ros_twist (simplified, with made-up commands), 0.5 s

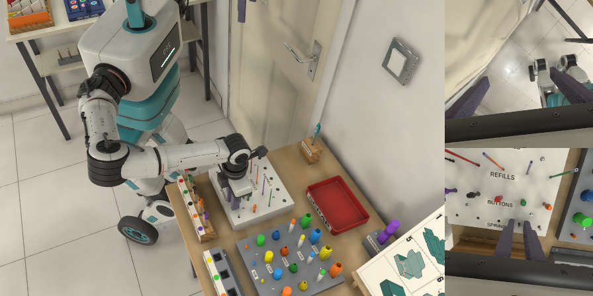R 466 -297 18, 0 0 -100, 66 -75 0, 19. L 316 306 285, 0 0 -100, 0 -100 0, 128. Base. Camera 618 -839 988, -20 59 -78, 95 33 0

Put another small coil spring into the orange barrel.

right_twist: {linear: {x: 0.000, y: 0.000, z: 0.008}, angular: {x: 0.00, y: 0.00, z: 0.00}}
right_gripper: {position: 0.000}
left_twist: {linear: {x: 0.000, y: 0.000, z: 0.000}, angular: {x: 0.00, y: 0.00, z: 0.00}}
left_gripper: {position: 0.128}
cmd_vel: {linear: {x: 0.000, y: 0.000}, angular: {z: 0.000}}
